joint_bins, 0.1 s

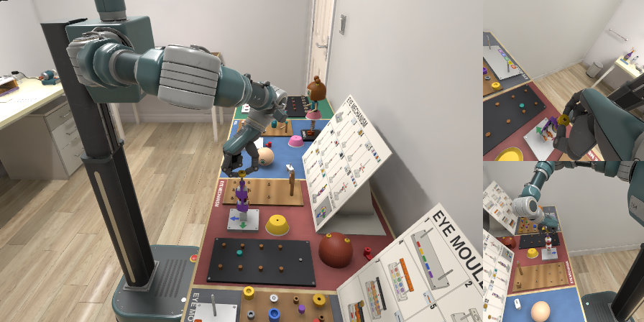R joints 94 39 -116 104 104 -102 -136, 406 -202 157, 8 -19 -98, -92 -40 1, 9, tips 18 30 106, 18 63 108, 7 44 67, -10 42 59, -21 41 54. Torso joints 749. Base. Camera 473 -872 615, -8 85 -52, 100 8 -4

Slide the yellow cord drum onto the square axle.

127 128 128 128 127 129 128 17 128 128 128 128 128 128 128 128 128 128 128 128 128 128 128 128 128 128 128
